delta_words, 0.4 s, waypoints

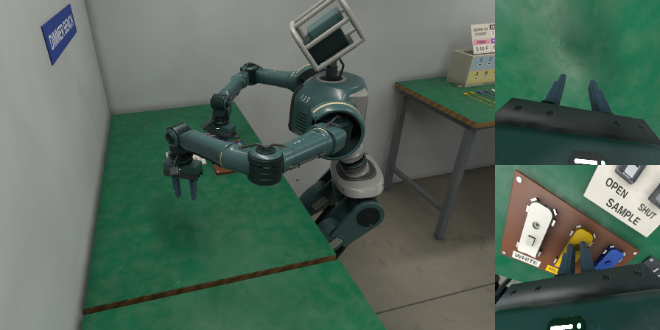R -121 720 1372, -1 100 0, -86 -1 52, 11. L -210 667 973, -1 100 0, -95 -1 31, 44. Base. Camera 1560, -1 50 87, 100 2 0

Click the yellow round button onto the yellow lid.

R right 2 down 3 near 1 ccw 1 close 3 L right 0 B500500500
